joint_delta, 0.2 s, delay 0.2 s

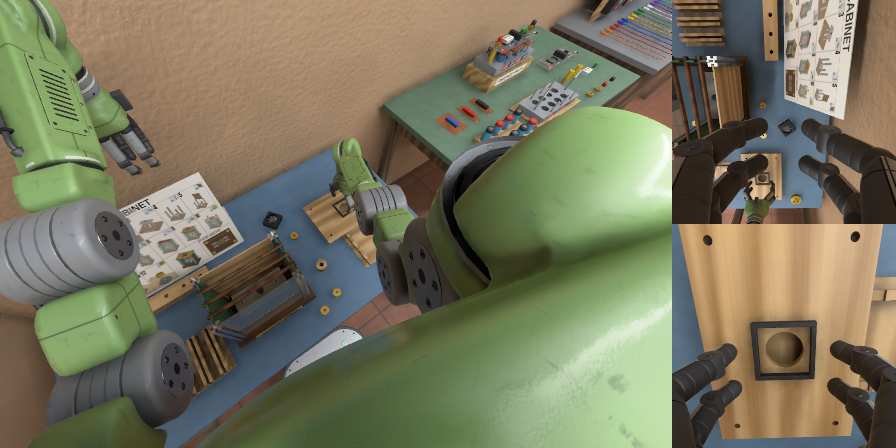R joints 22 18 35 20 154 87 -49, 536 -380 816, -1 0 -100, -100 -3 1, 79, tips 18 -48 147, 18 48 147, -18 48 147, -18 -47 147. L joints -11 46 63 8 112 158 -57, 632 85 1248, 0 0 -100, 100 -1 0, 28, tips 19 22 146, 18 -22 147, -18 -22 147, -18 22 147. Torso joints 841. Base. Camera 91 -39 1668, 39 -26 -88, -56 -83 0

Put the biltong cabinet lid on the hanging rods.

R500573388479530421530501i500500500m500500500r500500500 L499500500500500500500501t500500500i500500500m500500500r500500500 B500500500
